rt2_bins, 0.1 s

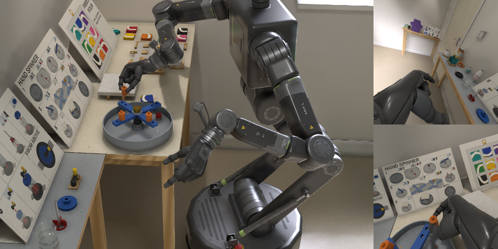R 489 -56 127, 53 55 -65, 72 -70 0, 8, tips 16 31 124, 16 62 125, 7 45 63, -10 42 56, -21 41 51. L 412 498 164, 82 -10 -57, -12 -99 0, 60, tips 15 4 124, 15 -98 125, 6 -43 75, -10 -40 66, -21 -39 60. Base. Camera 570 1677 1162, -15 -81 -57, -98 18 0

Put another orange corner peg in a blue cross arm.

0 127 130 127 128 128 128 255 128 128 128 128 128 128 128 128 128 128 128 128 128 128 128 128 128 128 128 128 128 95 128 128 128 128 128 128 128 128 128 128 128 128 128 128 128 128 128 128
